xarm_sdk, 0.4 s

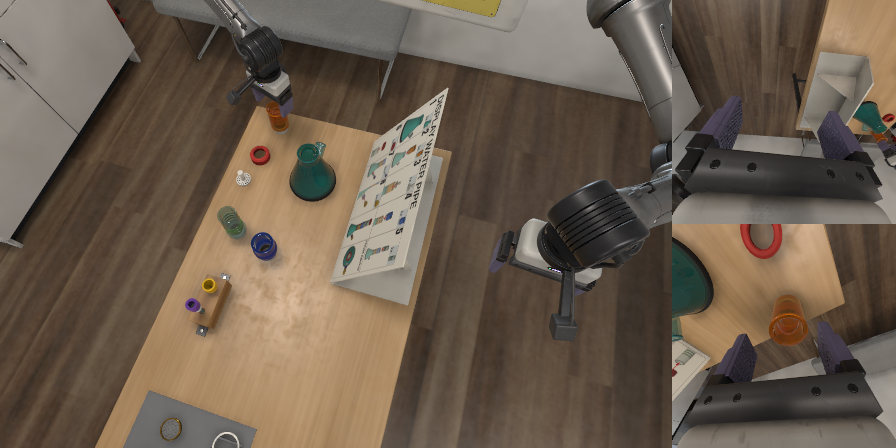R 233 -350 126, 1 0 -100, -27 -96 0, 76. L 561 276 388, 0 0 -100, 0 -100 0, 94. Base. Camera 828 97 991, -35 -18 -92, -37 93 -4
right.set_servo_cartesian([232.7, -349.8, 125.8, -179.9, -0.4, -15.7])
right.set_gripper_position(687)
left.set_servo_cartesian([560.9, 276.5, 387.6, 180.0, 0.0, 0.0])
left.set_gripper_position(850)
base.move(0.0, 0.0, 0.0)

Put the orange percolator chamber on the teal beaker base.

right.set_servo_cartesian([226.2, -353.2, 116.6, -179.8, 0.1, -16.4])
left.set_servo_cartesian([561.4, 276.7, 387.9, 180.0, 0.0, 0.0])
base.move(-0.1, 0.1, 0.0)
